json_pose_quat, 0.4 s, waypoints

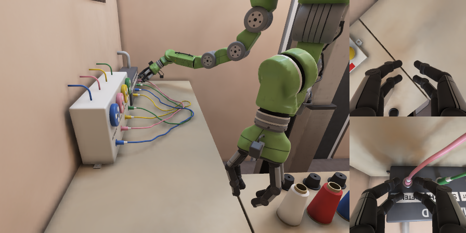R 697 -530 70, 81 5 -58, -6 100 0, 28, tips 18 -23 146, 18 21 146, -18 20 146, -18 -16 145. L 381 543 137, 16 20 -97, 73 -68 -1, 24, tips 18 20 146, 18 -20 147, -18 -20 147, -18 20 146. Base. Camera 571 827 474, -8 -88 -47, -100 8 2
{"right": {"position": [0.697, -0.530, 0.070], "rotation": [0.456, -0.029, 0.889, 0.013], "gripper": 0.028, "thumb": [0.018, -0.023, 0.146], "index": [0.018, 0.021, 0.146], "middle": [-0.018, 0.020, 0.146], "ring": [-0.018, -0.016, 0.145]}, "left": {"position": [0.381, 0.543, 0.137], "rotation": [0.058, -0.909, -0.397, -0.115], "gripper": 0.024, "thumb": [0.018, 0.020, 0.146], "index": [0.018, -0.020, 0.147], "middle": [-0.018, -0.020, 0.147], "ring": [-0.018, 0.020, 0.146]}, "base": [0.000, 0.000, 0.000]}

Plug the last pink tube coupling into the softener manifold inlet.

{"right": {"position": [0.672, -0.530, 0.116], "rotation": [0.411, -0.029, 0.911, 0.011], "gripper": 0.031, "index": [0.018, 0.023, 0.147], "middle": [-0.018, 0.023, 0.146], "ring": [-0.018, -0.027, 0.147]}, "left": {"position": [0.381, 0.542, 0.138], "rotation": [0.058, -0.909, -0.397, -0.116], "thumb": [0.018, 0.020, 0.147], "ring": [-0.018, 0.020, 0.147]}}
